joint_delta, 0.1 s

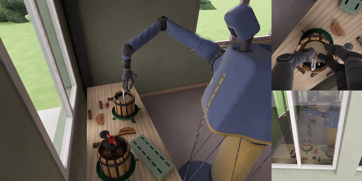R joints 116 37 -123 105 -72 16 87, 759 -256 380, -3 -3 -100, 39 92 -4, 14, tips 0 -16 176, 15 29 178, -15 12 178. Torso joints 776. Base. Camera 471 881 1095, 17 -83 -54, -98 -18 -4

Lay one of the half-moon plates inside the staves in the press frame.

R476470501509534483450501t500500500i500500500m500500500 T499 B500500500
